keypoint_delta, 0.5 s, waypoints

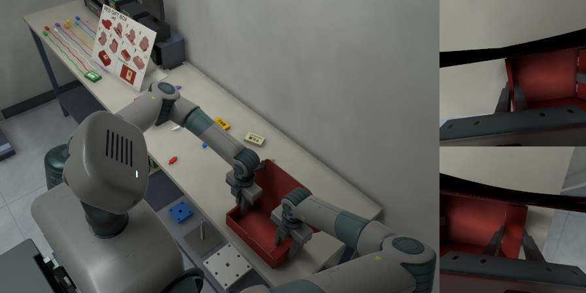R 223 1118 598, 0 100 0, 66 0 -75, 46. L 87 1123 752, 0 100 0, 66 0 -75, 9. Base. Camera 1988, 1 73 69, 100 -1 0

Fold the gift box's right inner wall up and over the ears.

R508507491520500480483500521 L500503500496500503502499496 B500500500
